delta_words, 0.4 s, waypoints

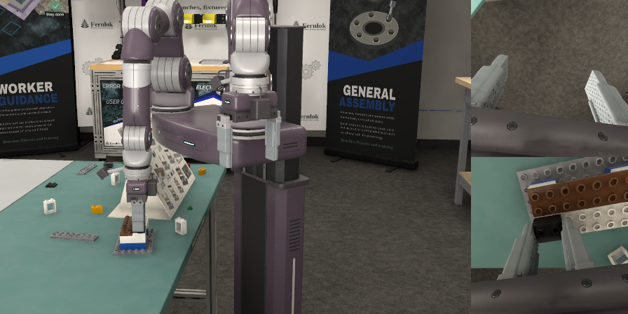R -245 529 1396, -2 100 0, -8 0 100, 30. L 26 271 1070, 0 100 -1, 84 1 54, 94. Base. Camera 1360, 0 25 97, 100 0 0

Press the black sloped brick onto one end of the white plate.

R down 9 away 1 tipaway 0 close 10 L right 0 tipaway 0 B500500500
